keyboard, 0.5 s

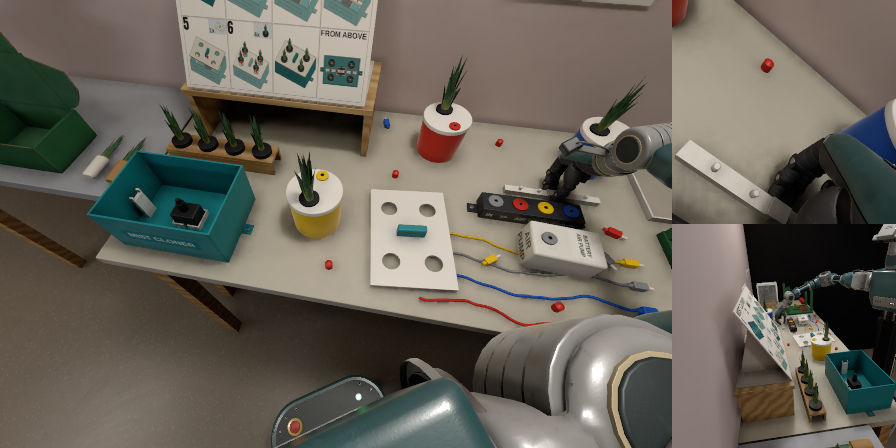R 505 539 433, -2 99 -14, 19 14 97, 15, tips 15 29 124, 24 59 126, 6 60 126, -10 40 67, -21 39 59. Base. Head -22 57. Camera 557, 0 84 54, 100 0 0

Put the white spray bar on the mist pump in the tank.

> a13 r38 x15 thumb 1 14 -4 index -1 -2 -2 middle -1 -7 -3 ring 0 0 -4 little 1 0 -4
